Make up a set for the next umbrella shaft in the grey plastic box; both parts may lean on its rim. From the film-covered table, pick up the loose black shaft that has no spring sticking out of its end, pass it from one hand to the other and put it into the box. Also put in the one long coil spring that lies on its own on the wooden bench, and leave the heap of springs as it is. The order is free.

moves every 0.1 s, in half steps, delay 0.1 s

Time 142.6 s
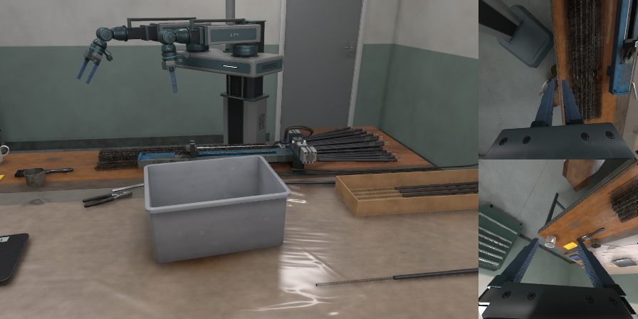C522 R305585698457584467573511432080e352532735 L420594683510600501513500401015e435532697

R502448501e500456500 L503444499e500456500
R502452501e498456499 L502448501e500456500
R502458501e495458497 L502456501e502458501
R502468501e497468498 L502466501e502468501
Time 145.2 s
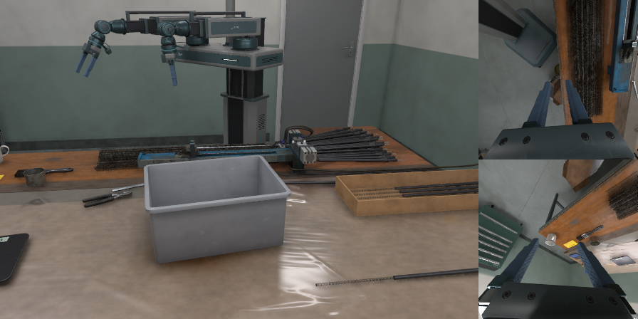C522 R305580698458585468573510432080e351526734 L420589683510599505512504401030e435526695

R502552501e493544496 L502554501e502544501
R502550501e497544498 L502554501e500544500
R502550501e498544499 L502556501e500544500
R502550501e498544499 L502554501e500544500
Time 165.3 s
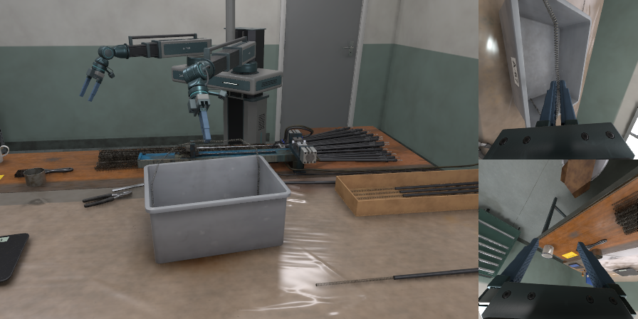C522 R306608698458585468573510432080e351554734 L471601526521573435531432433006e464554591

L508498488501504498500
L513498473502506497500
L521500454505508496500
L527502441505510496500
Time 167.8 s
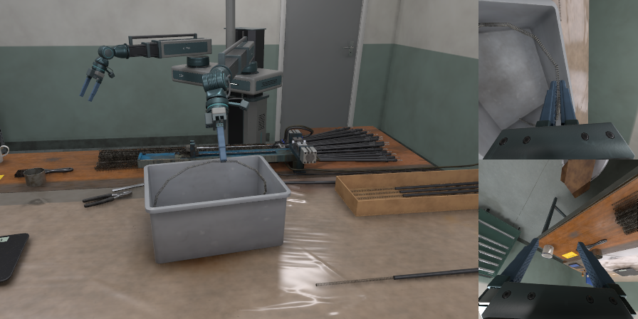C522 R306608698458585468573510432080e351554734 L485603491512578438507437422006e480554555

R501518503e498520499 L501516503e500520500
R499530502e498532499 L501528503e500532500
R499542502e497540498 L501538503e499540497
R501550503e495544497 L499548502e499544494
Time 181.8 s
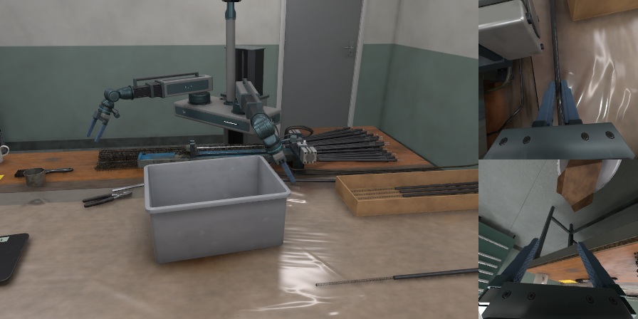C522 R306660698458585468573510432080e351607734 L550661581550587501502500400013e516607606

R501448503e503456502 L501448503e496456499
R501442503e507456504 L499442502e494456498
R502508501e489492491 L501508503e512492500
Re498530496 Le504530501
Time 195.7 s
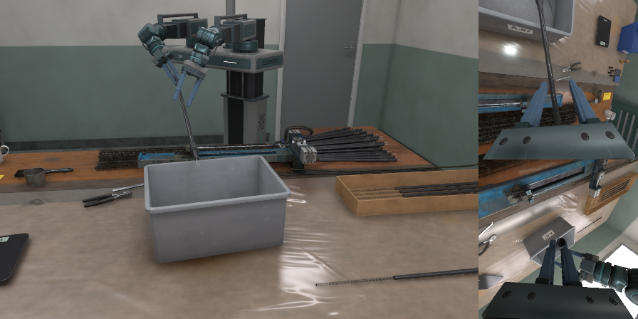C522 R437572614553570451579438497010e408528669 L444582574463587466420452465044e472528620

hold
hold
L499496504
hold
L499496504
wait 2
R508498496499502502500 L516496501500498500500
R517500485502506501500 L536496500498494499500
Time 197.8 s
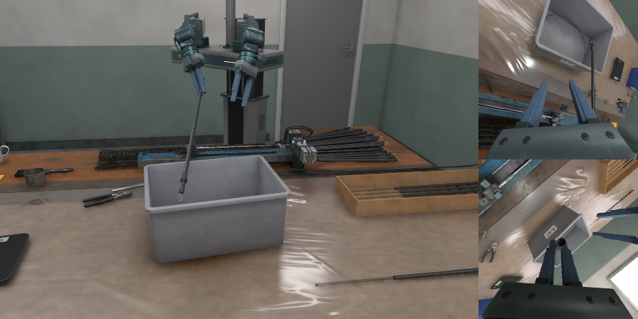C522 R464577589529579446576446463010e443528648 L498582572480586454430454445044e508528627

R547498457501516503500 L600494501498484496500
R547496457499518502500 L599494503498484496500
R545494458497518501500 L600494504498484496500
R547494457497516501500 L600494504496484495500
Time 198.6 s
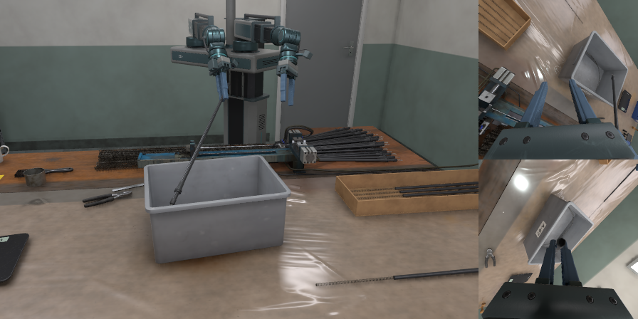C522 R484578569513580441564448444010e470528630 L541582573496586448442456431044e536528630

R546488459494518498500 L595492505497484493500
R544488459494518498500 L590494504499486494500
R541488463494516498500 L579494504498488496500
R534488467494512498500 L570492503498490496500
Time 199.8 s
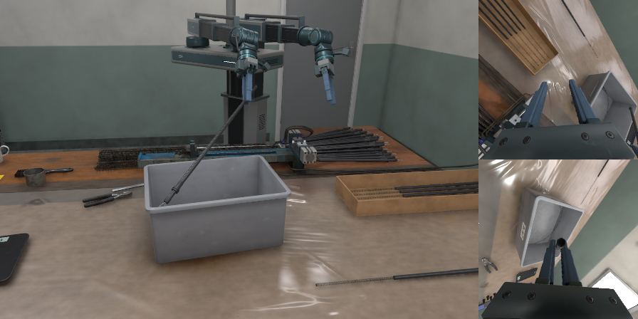C522 R503575551500575434548442434010e494528616 L579581574512584447454457422044e559528630

hold
hold
hold
R498492503 L501494503
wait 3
R499496502 L499498502
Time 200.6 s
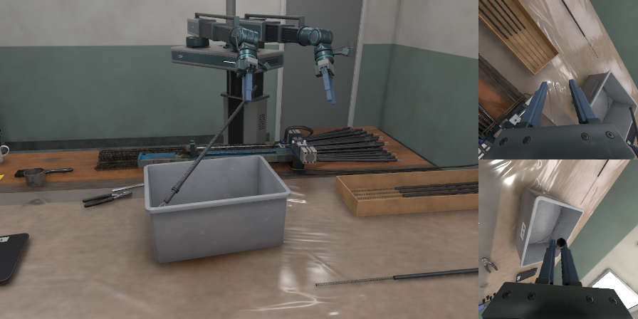C522 R503575551499575434548442434010e494528616 L579581574512584447454457422044e559528630

R499506502e503512499 L499506502e501512498
R498518503e504524501 L499520502e501524498
R499530504e504536501 L499532504e501536498
R501542503e504542498 L499542504e503542495
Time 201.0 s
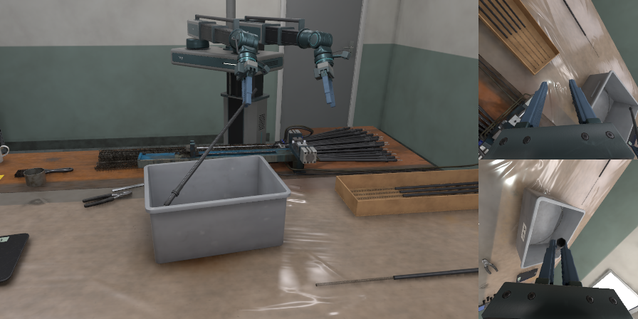C522 R503579551499575434548443434010e494530616 L579584574512584447454457422044e559530630

R501550503e504544493 L501552503e504544491
R499550502497502501500e503544495 L499552502e504544491
R499546502e502544497 L499550502e502544494
R501544503e503544499 L499546504e501544498
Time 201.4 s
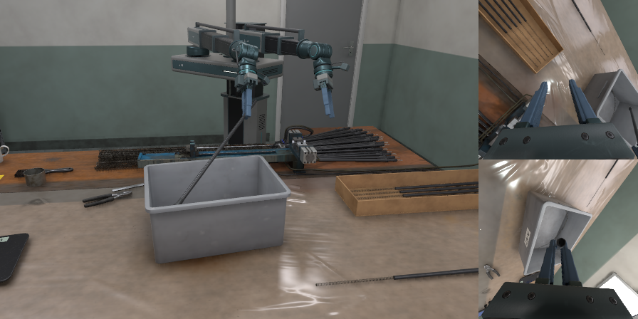C522 R503589551499577436547444432010e494540615 L579595574511585448454458422044e560540629

R499544504e501544498 L501548503e502544497
R498546503e501544498 L501548503e502544497
R499544502e501544498 L499546502e502544497
R499544502e501544498 L498546503e501544498
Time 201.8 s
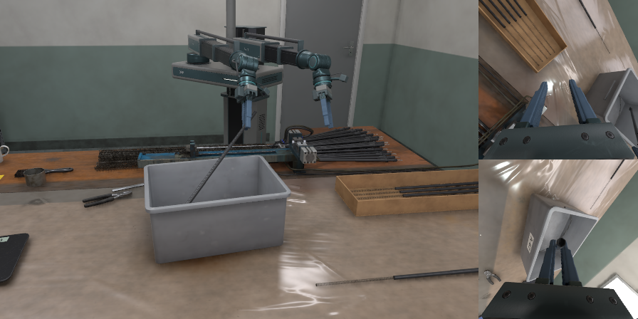C522 R503599551499576436547444432010e494550615 L579605574511585448454458422044e560550629

R501546503e502544497 L498548503e502544497
R501546503e501544498 L501548503e502544497
R501546503e501544498 L501548503e502544497
R499540502e502544501 L501542503e502544501
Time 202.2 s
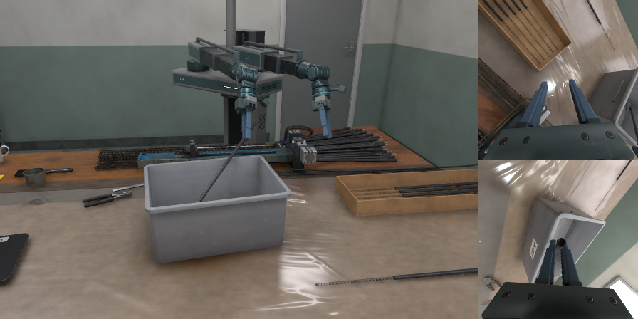C522 R503609551499576436547444432010e494560615 L579615574511585448454458422044e559560629

R499530502e500544507 L499532502e498544506
R499520504e499528504 L499520502e499528504
hold
hold
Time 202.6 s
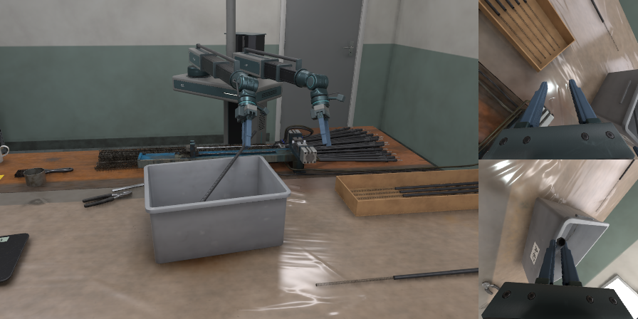C522 R503615551499574433548441435010e495568616 L579621574512584447454457422044e559568630

R499496502500500500500
L501496503
hold
hold
hold
R501496503500500500534
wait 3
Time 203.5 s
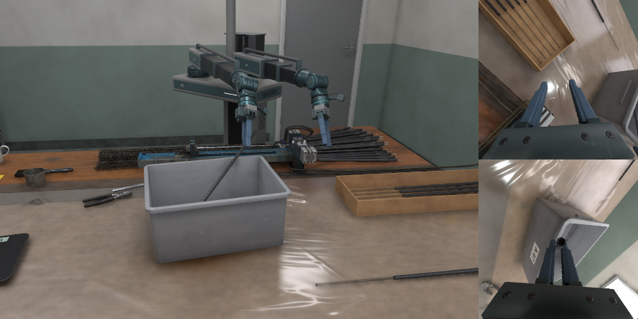C522 R503615551499574433548442434010e495568616 L579621574512584447454457422044e559568630

hold
hold
hold
hold
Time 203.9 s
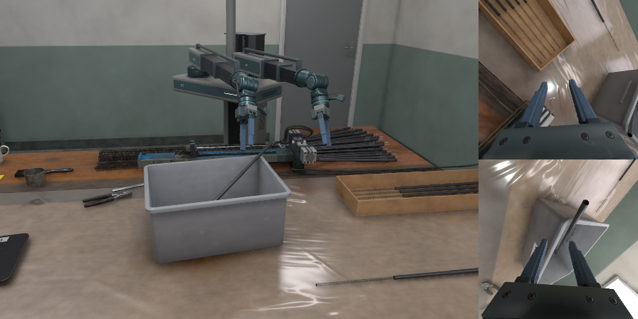C522 R503615551499574433548442434044e495568616 L579621574512584447454457422044e559568630

hold
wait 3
R499498502
R499498502501500498500
hold
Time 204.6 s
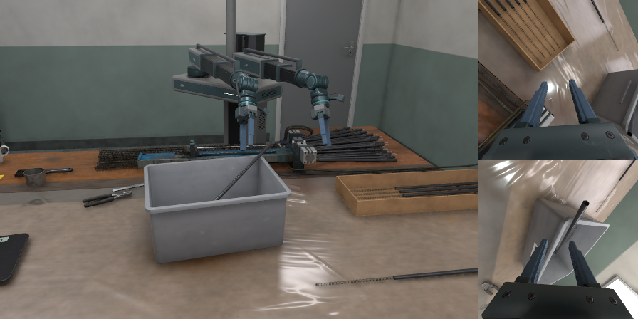C522 R503616551499574433548442434044e495568616 L579622574512584447454457422044e559568630

hold
hold
R484486499493500503500
R466476497487502506500
R447468496482502505500
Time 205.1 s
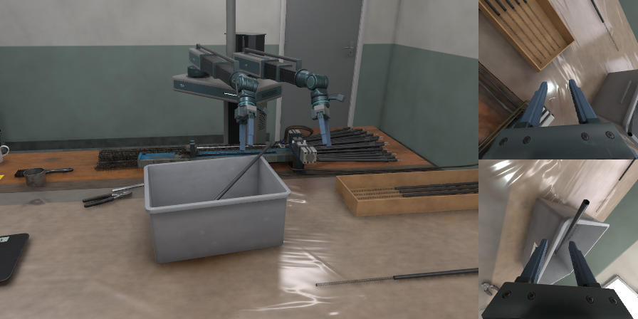C522 R502615550499574432548441435044e494569616 L579622574512584447454457422044e559569630

R432462498478502505500
R418460508479502503500
R412464521481502500500
R416480540491506496500
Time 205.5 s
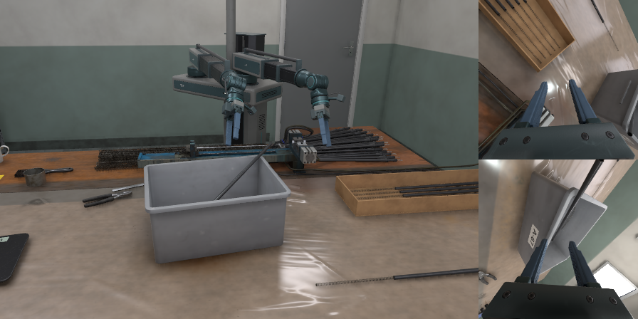C522 R486608550495562422549433444044e479569625 L579621574512584447454457422044e559569630

R421496558500508493500
R429506564505508489500
R436508561507508490500
R443504546504508493500
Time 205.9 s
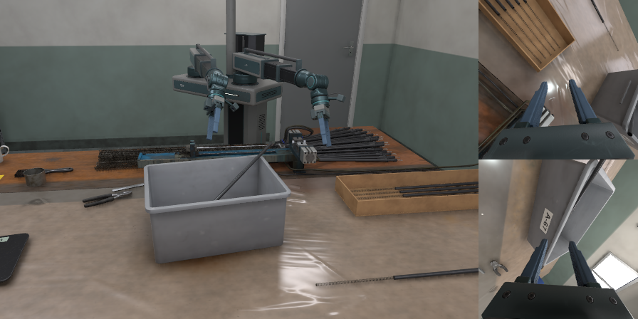C522 R471608560495562421543430443044e468569634 L579621574512584447454457422044e559569630

R449498534501506498500
R458496520500506500500
R468494512499504502500
R484494506
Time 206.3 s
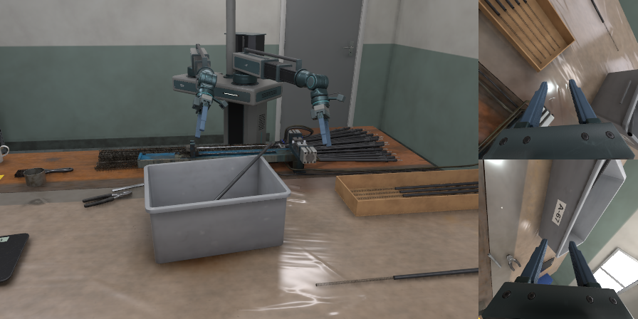C522 R460608567493563423538430439044e459569640 L579621574512584447454457422044e559569630

hold
hold
hold
hold
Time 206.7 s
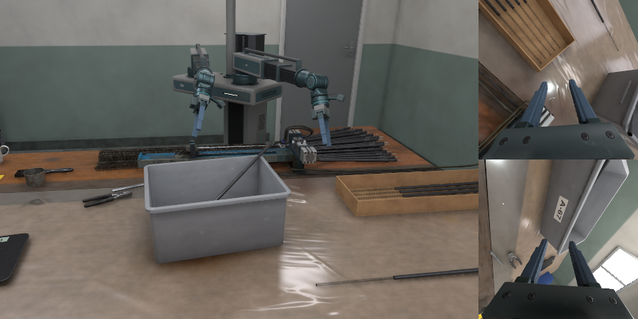C522 R458608568492563422538430440044e458569641 L579621574512584447454457422044e559569630

hold
hold
hold
hold
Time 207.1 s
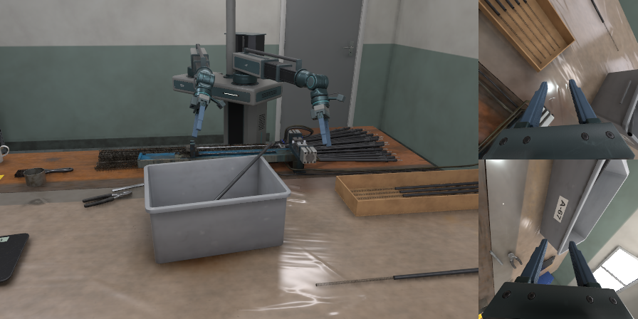C522 R458608568492563422538430439044e458569641 L579621574512584447454457422044e559569630

hold
hold
hold
hold
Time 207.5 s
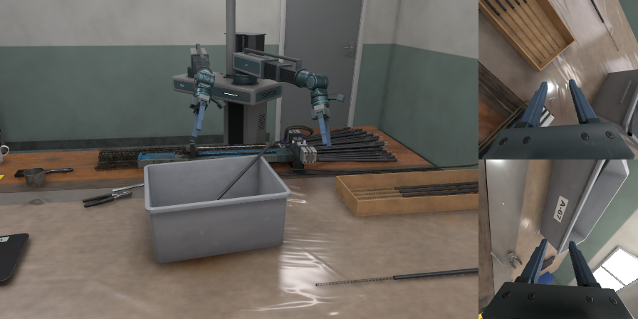C522 R458608568492563422538430439044e458569641 L579621574512584447454457422044e559569630

done
